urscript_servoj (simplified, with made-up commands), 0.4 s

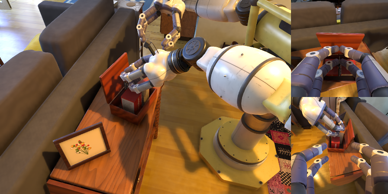R joints 54 68 -19 139 -95 73 -75, 608 -304 250, 61 52 -60, 70 -70 12, 92, tips 29 -59 235, 29 59 234, -29 59 235, -29 -59 235. L joints 117 20 -105 107 -116 41 -28, 769 -152 185, 55 -57 -61, -72 -70 0, 0, tips 29 11 234, 29 -14 234, -29 -12 234, -29 12 234. Torso joints 336. Camera 918 483 759, -22 -64 -73, -95 32 0
right: servoj([0.9406, 1.1840, -0.3310, 2.4189, -1.6626, 1.2818, -1.3099])
right: rq_move(138)
right: set_thumb([0.029, -0.059, 0.235])
right: set_index([0.029, 0.059, 0.234])
right: set_middle([-0.029, 0.059, 0.235])
right: set_ring([-0.029, -0.059, 0.235])
left: servoj([2.0423, 0.3438, -1.8344, 1.8746, -2.0280, 0.7179, -0.4826])
left: rq_move(255)
left: set_thumb([0.029, 0.011, 0.234])
left: set_index([0.029, -0.014, 0.234])
left: set_middle([-0.029, -0.012, 0.234])
left: set_ring([-0.029, 0.012, 0.234])
set_torso([0.336])

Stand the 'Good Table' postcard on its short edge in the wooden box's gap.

right: set_middle([-0.029, 0.059, 0.234])
right: set_ring([-0.029, -0.060, 0.235])
left: rq_move(202)
left: set_thumb([0.029, 0.034, 0.234])
left: set_index([0.029, -0.034, 0.234])
left: set_middle([-0.029, -0.032, 0.234])
left: set_ring([-0.029, 0.033, 0.234])
